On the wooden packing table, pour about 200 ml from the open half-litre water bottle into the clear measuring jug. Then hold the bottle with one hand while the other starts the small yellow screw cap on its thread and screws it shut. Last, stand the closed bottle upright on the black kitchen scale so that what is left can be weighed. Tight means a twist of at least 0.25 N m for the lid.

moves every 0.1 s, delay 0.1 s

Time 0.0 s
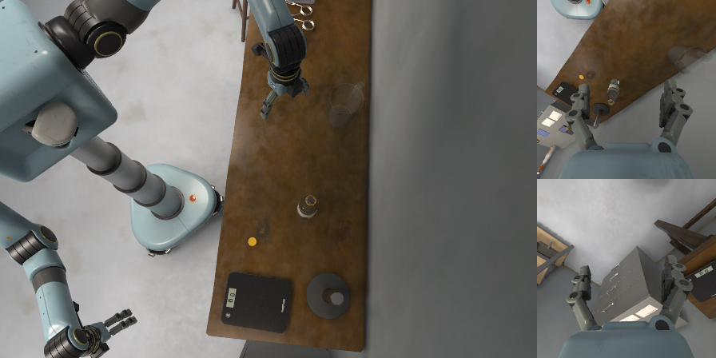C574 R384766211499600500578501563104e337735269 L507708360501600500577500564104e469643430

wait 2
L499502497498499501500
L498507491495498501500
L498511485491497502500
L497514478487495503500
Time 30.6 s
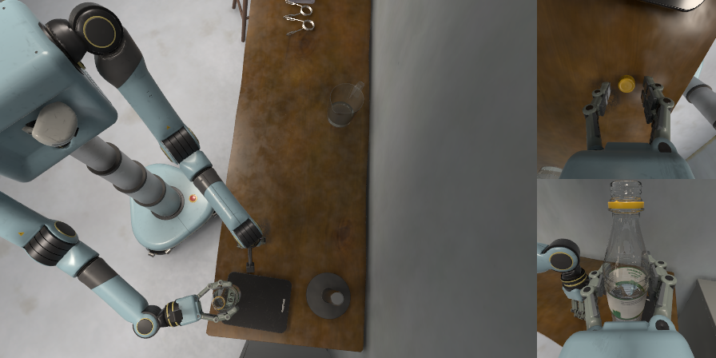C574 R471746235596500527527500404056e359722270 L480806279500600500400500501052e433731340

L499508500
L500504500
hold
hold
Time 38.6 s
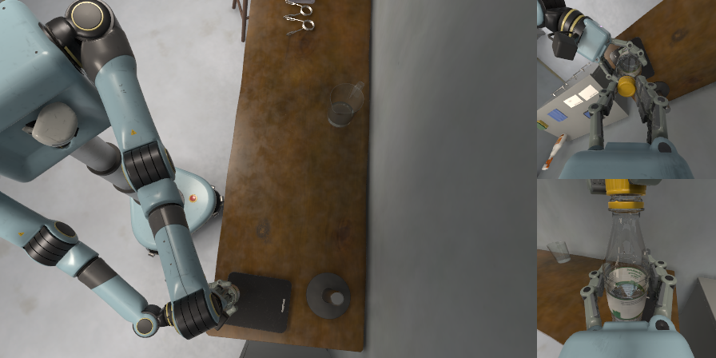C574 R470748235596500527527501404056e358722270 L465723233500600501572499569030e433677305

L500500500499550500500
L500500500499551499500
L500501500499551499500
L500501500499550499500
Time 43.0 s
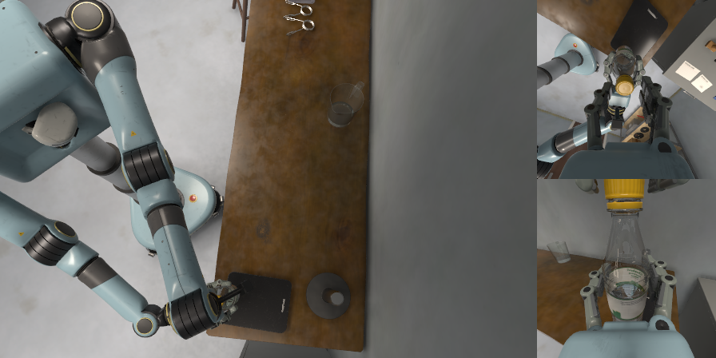C574 R470748235596500527527500404056e358722270 L465723233502600501551500414046e432679305

L499499501499451500500
L499500501500469500500
hold
hold
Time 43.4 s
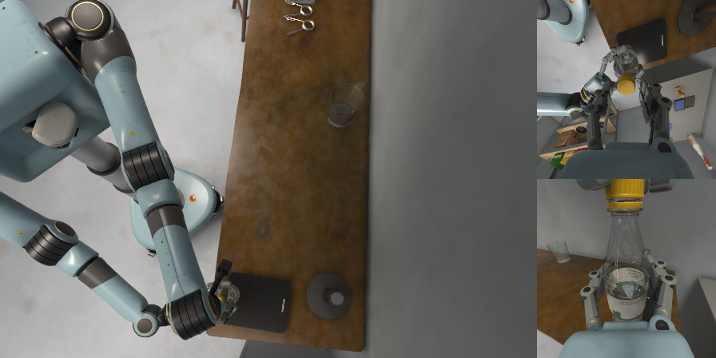C574 R471748236596500527527500404056e358722270 L465723233502600501589499455046e432678305

L500499500500500500500
hold
hold
L499500501500500500477
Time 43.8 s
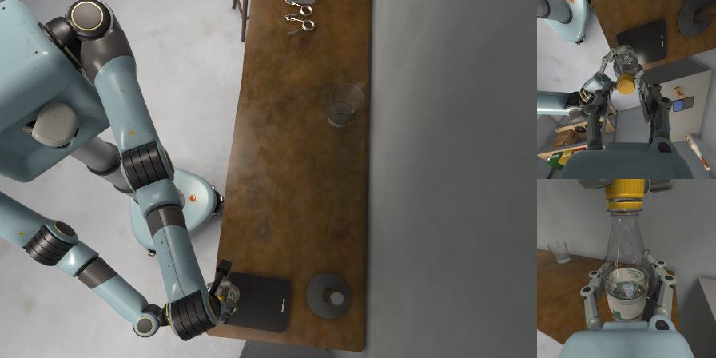C574 R471748235596500527527500404056e358722270 L465723233502600502590499455046e432677305

hold
hold
hold
hold
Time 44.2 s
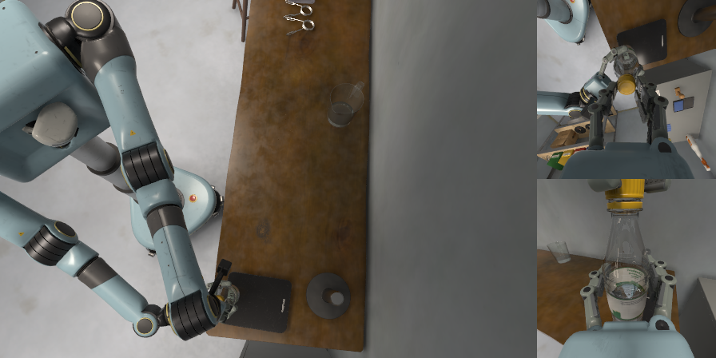C574 R471748235596500527527501404056e358722270 L465723233502600502590499456031e432678305

hold
hold
L500499500500500500490
hold
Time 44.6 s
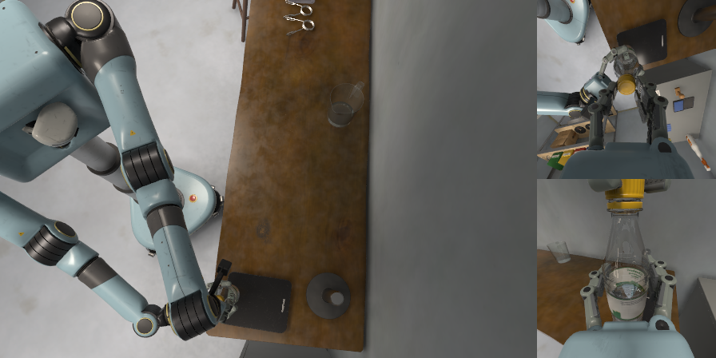C574 R471748235596500527527501404056e358722270 L465723233502600502590499455030e432677305

hold
hold
L499499501
hold
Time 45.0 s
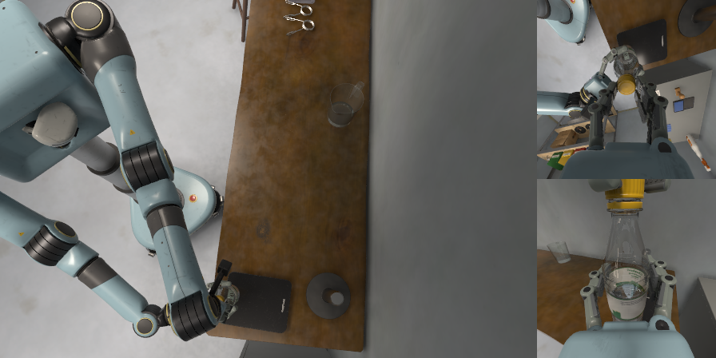C574 R471748235596500527527501404056e358722270 L465723233502600502590499456030e432677305

hold
hold
hold
L500500500500505500500
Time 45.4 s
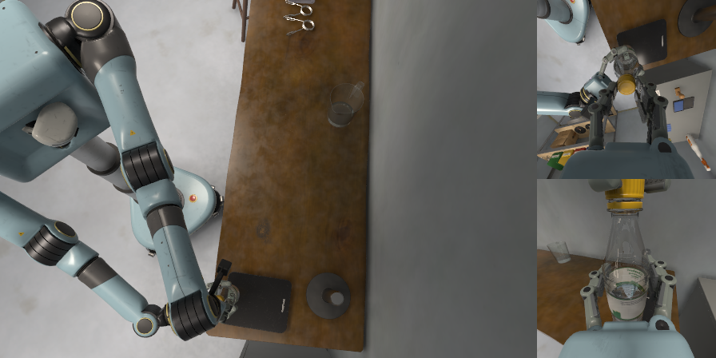C574 R471748235596500527527501404056e358722270 L465723233502600502590499456030e432677305

L500500501500513500500
L500501501500521500500
L500501501500528500500
L500501501500532500500
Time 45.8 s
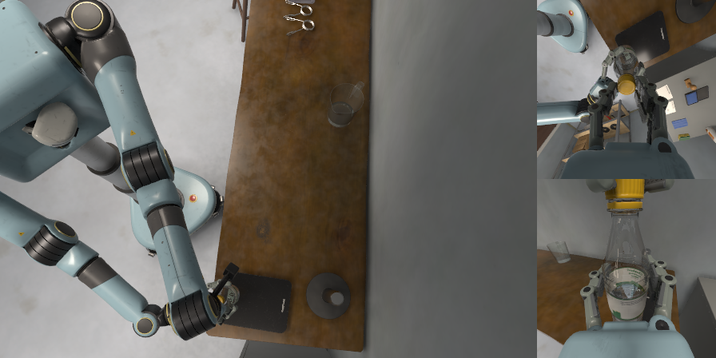C574 R471748236596500527527501404056e358722270 L465724234501600502577500436030e432678305

L500501500500533500500
L500501500500533499500
L501501500500534499500
R499499501500500500500 L499499500500492500500
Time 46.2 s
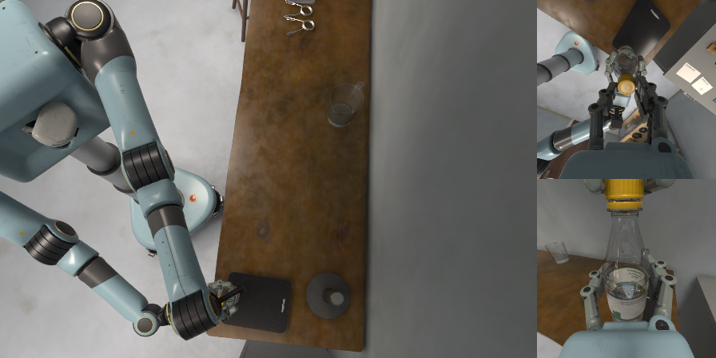C574 R471748235597500525525501403056e358723270 L465724234501600502539502408030e432678305

L499499500
R500499500
hold
hold
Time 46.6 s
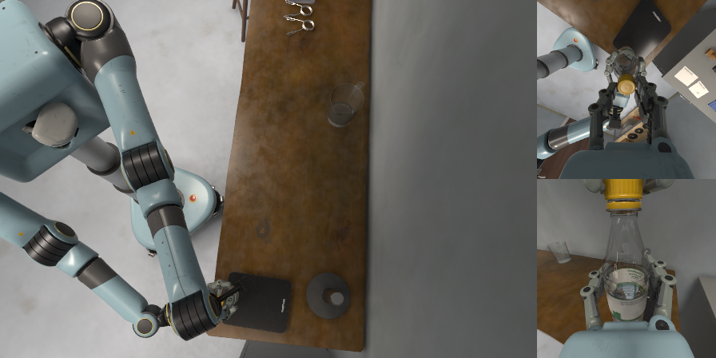C574 R470748235596500527527501404056e358722270 L464724234501600502549502413030e432677305

L499499500499498500540
L499499500499498500540
L499499501500499500540
L500499501500500500540
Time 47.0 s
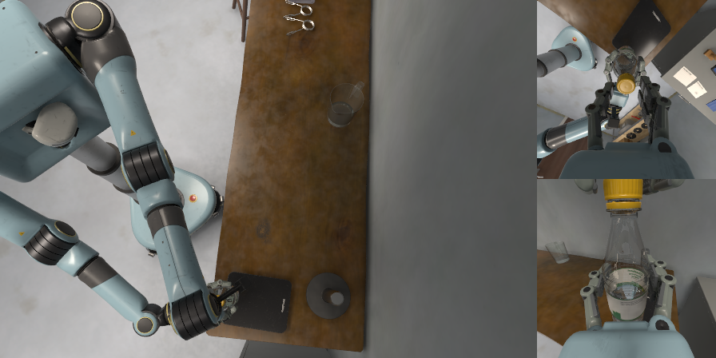C574 R471748235597500525525501403056e358723270 L464724234501600502550501414049e432678305

hold
hold
hold
hold
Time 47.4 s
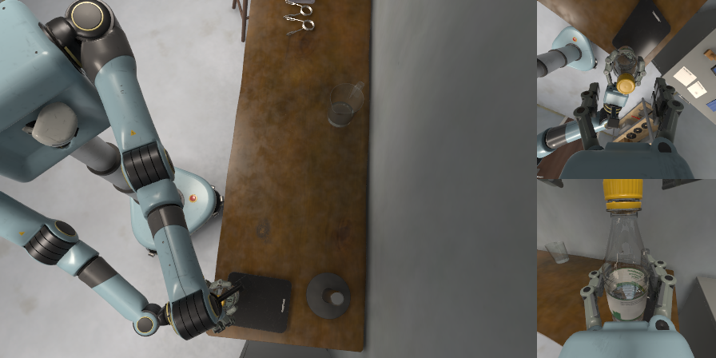C574 R471748235597500525525501403056e358723270 L465724234501600502550501414082e432678305

hold
hold
L501497501
L505489500499502497500
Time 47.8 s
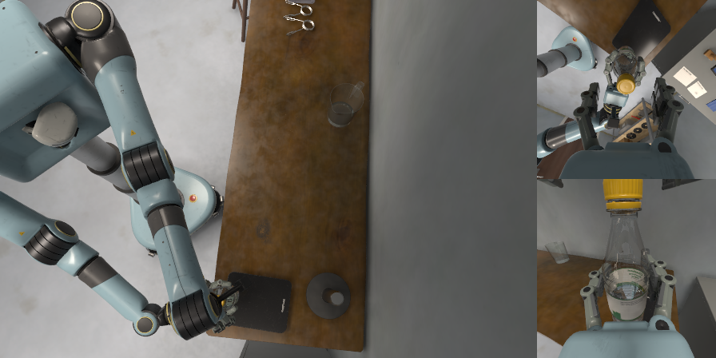C574 R471748235597500525525501403056e358723270 L465724234501600502550501414082e432678305

L512485500498504494500
L521492501497506490500
L529502502497507486500
L533510503497508484500
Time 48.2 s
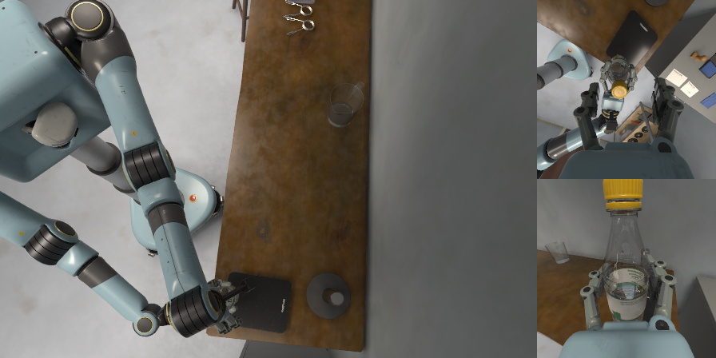C574 R471748235597500525525501403056e358723270 L470720233509600499545495411082e433679305

L533514505497508483500
L533517507496508483500
L533520508496508483500
L533525510497507483500
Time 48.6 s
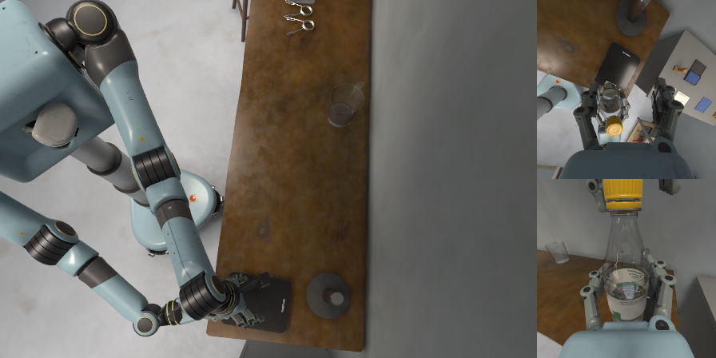C574 R471748235597500525525501403056e358723270 L486726236535593491529480407082e431693308

L531528511497507482500
L529530512497507482500
L526532512497507482500
L523532513496507482500
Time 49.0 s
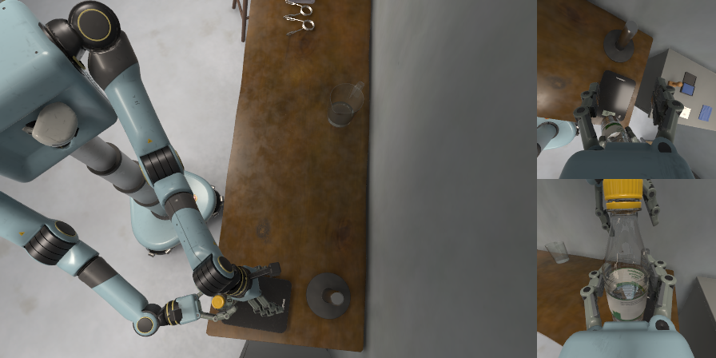C574 R471748235597500525525501403056e358723270 L500739241555581482513471405082e429709316

L520532514495507483500
L517530514495508483500
L512528514495508483500
L508526514495509484500
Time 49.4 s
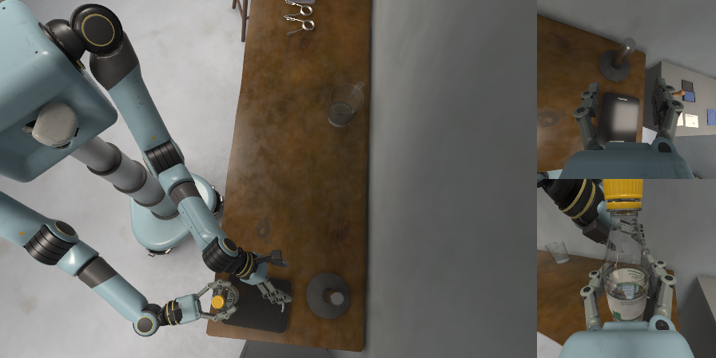C574 R471748235597500525525501403055e358723270 L507751245569567472496465406082e424725327

L504523513494510485500
L500520512494510485500
L497517512494510485500
L493514511494511486500
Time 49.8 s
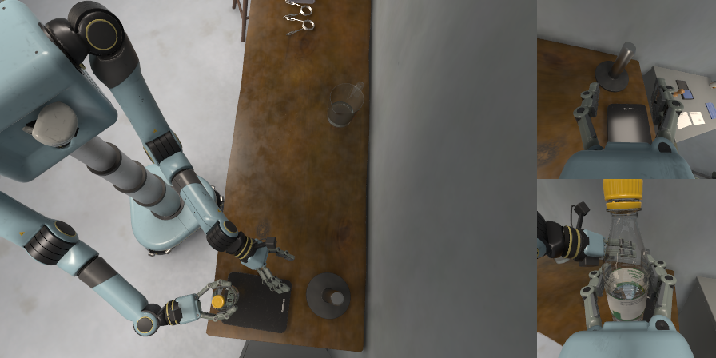C574 R471748235597500525525501403055e358723270 L509761251577547457475461411082e419736340

L489511510494512487500
L486508508494512487500
L484505507493513488500
L481503506494514489500
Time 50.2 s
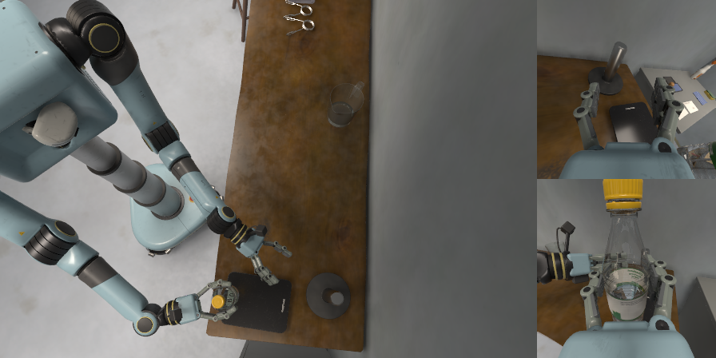C574 R471748235597500525525501403055e358723270 L504766255575525439450462423082e414743352

L480502504495514491500
L484501502496511493500
L488499502497508494500
L491497501497506495500
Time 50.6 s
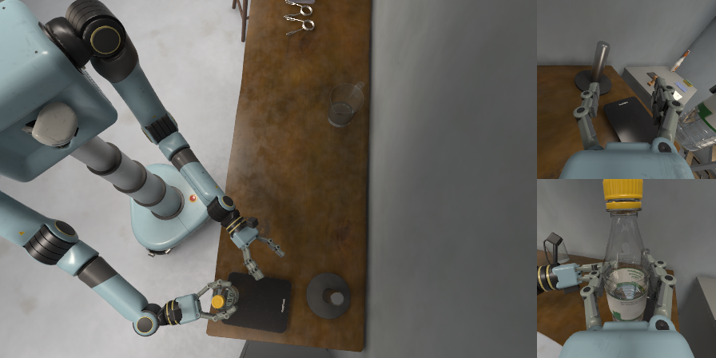C574 R471748235597500525525501403055e358723270 L497767257565512425432464436082e411747361

L490497501497507496500
L484498500498510495500
L478498500499514493500
L474497499499516493500
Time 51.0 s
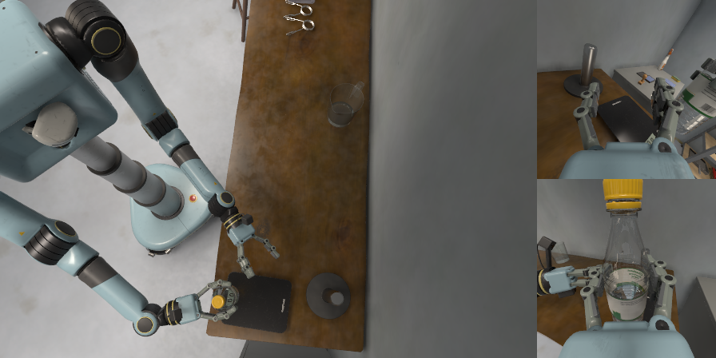C574 R471748235597500525525501403055e358723270 L491766257555504417422468446082e411748364

L474496498499517493500
L474495496499518492500
L475496496500518492500
L477496496502517493500
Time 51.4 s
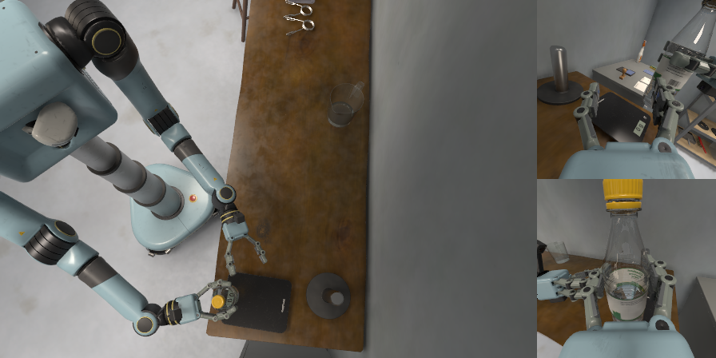C574 R471748235597500525525501403055e358723270 L481765255536499407409476465082e411749369

L478497495504517493500
L480498495506516493500
L483500495507515493500
L486502494509515492500
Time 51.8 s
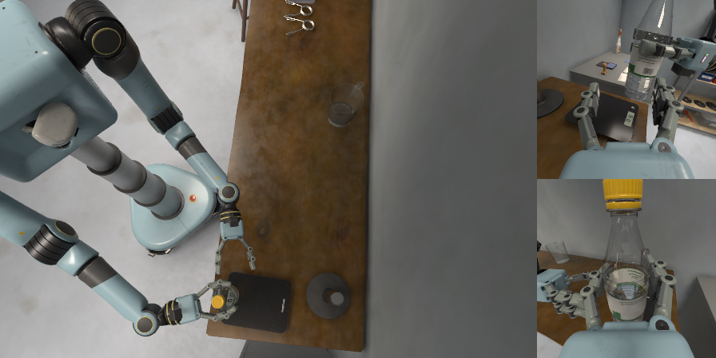C574 R471748235597500525525501403055e358723270 L471765253512503401402486488082e414748370

L490503493510514492500
L493504483510511494500
L494503468508507496500
L495502460505504498500
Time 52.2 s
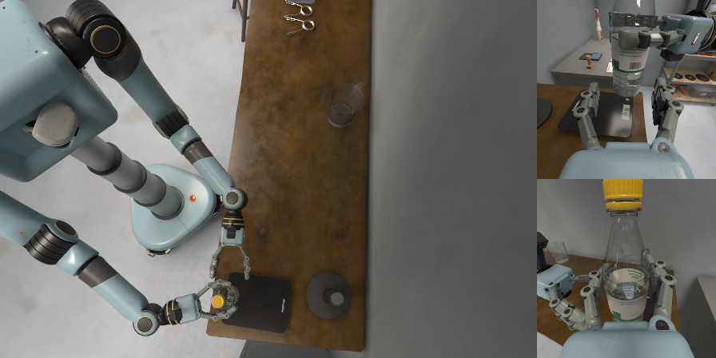C574 R471748236597500525525501403055e358723270 L466767247492518402400498507082e419746365

L495500461
L496498469
L497498478
L498499488
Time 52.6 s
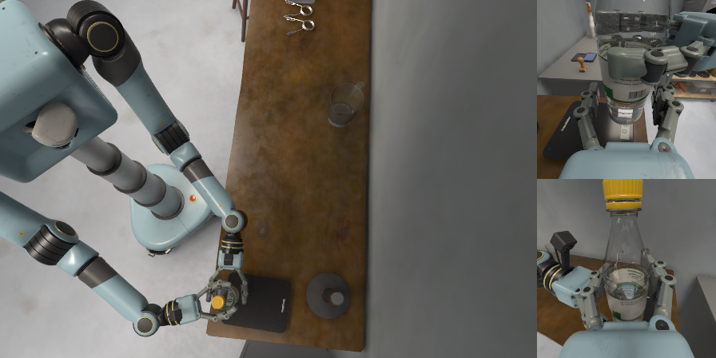C574 R471748235597500525525501403055e358723270 L464767232490521403401498510082e422741350

L499499495
hold
hold
L499499501500500500476
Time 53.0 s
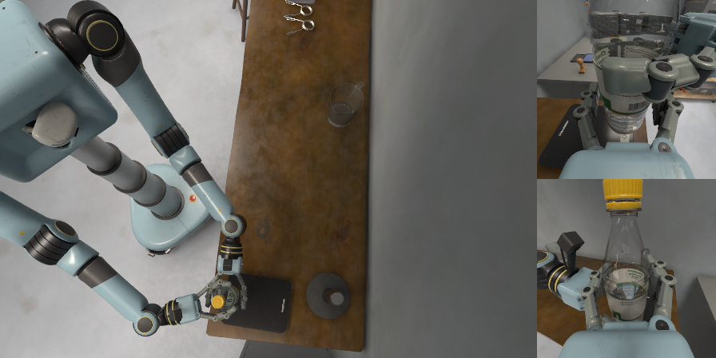C574 R471748235597500525525501403055e358723270 L464767229490521403400498510082e423739347

hold
hold
hold
hold
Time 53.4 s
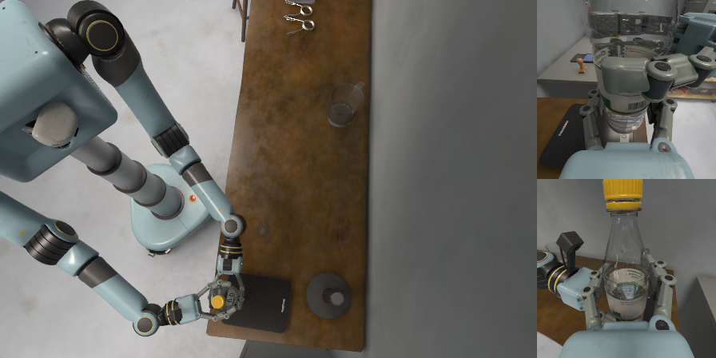C574 R471748235597500525525501403055e358723270 L464767229490521403400498510061e423739347

hold
L500499501500500500496
hold
hold
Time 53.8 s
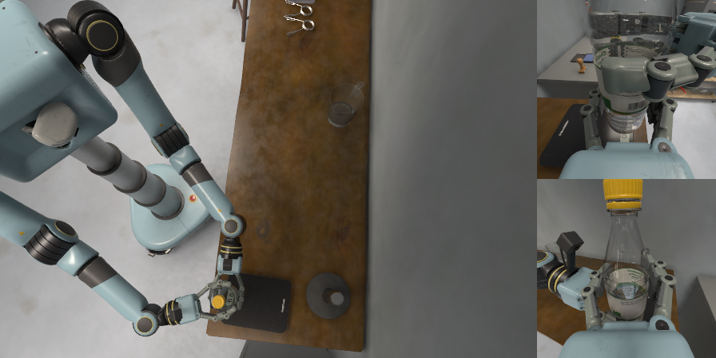C574 R471748235597500525525501403055e358723270 L464767229490521403400499510060e423739347

hold
hold
R499499501500500500525
hold
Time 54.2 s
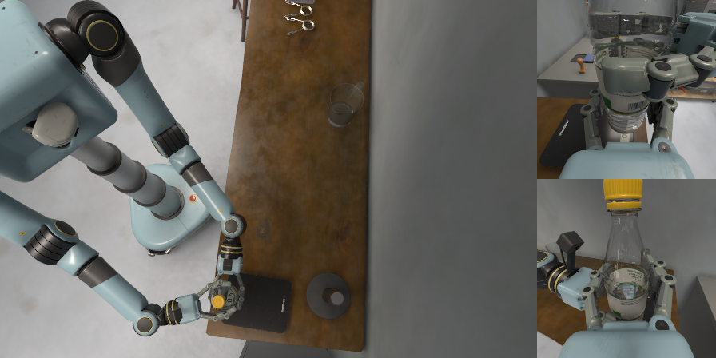C574 R471748235597501525525501403056e358723270 L464767229490521403400498510060e423739347

hold
R500499500
hold
hold
